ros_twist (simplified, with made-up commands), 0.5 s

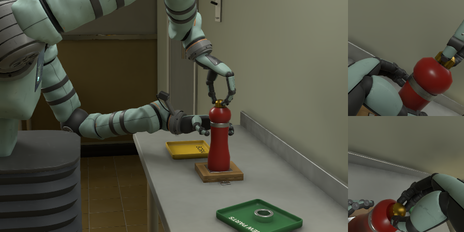R 525 -26 191, 0 0 -100, 69 -73 0, 17, tips 13 24 104, 20 55 105, 5 53 105. L 525 -18 111, 26 -96 -12, -97 -26 0, 54, tips 13 -6 104, 20 -72 106, 5 -73 105. Base. Camera 206 -1168 428, 17 96 -23, 98 -18 0

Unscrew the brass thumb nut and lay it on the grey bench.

right_twist: {linear: {x: 0.000, y: 0.000, z: 0.001}, angular: {x: 0.00, y: 0.01, z: 1.95}}
right_gripper: {position: 0.002}
right_thumb: {thumb_x: 0.000, thumb_y: 0.000, thumb_z: 0.000}
right_index: {index_x: 0.000, index_y: 0.000, index_z: 0.000}
right_middle: {middle_x: 0.000, middle_y: 0.000, middle_z: 0.000}
left_twist: {linear: {x: 0.000, y: -0.001, z: 0.000}, angular: {x: 0.00, y: 0.00, z: 0.00}}
left_gripper: {position: 0.054}
left_thumb: {thumb_x: 0.000, thumb_y: 0.000, thumb_z: 0.000}
left_index: {index_x: 0.000, index_y: 0.000, index_z: 0.000}
left_middle: {middle_x: 0.000, middle_y: 0.000, middle_z: 0.000}
cmd_vel: {linear: {x: 0.000, y: 0.000}, angular: {z: 0.000}}
